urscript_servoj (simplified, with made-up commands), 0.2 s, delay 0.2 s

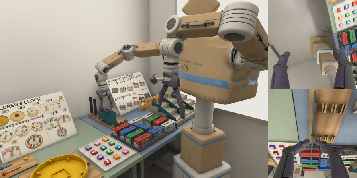R joints 89 39 -127 51 -59 34 -90, 440 -436 119, -7 19 -98, -95 -32 0, 13, tips 0 -15 146, 0 15 147. L joints 118 23 -101 105 -84 25 -98, 368 180 339, 0 0 -100, 0 -100 0, 126, tips 0 75 146, 0 -74 147. Torso joints 668. Base. Camera 796 770 636, -40 -87 -29, -90 43 -3
right: servoj([1.5596, 0.6777, -2.2178, 0.8829, -1.0302, 0.5873, -1.5747])
right: rq_move(228)
right: set_thumb([0.000, -0.015, 0.146])
right: set_index([0.000, 0.015, 0.147])
left: servoj([2.0589, 0.3930, -1.7582, 1.8365, -1.4576, 0.4311, -1.7156])
left: rq_move(0)
left: set_thumb([0.000, 0.075, 0.146])
left: set_index([0.000, -0.074, 0.147])
set_torso([0.668])
set_base([0.000, 0.000, 0.0000])

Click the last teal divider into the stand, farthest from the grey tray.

right: servoj([1.5357, 0.6686, -2.2174, 0.8629, -1.0108, 0.5889, -1.5740])
right: set_index([0.000, 0.014, 0.147])
set_base([0.000, 0.000, 0.0004])
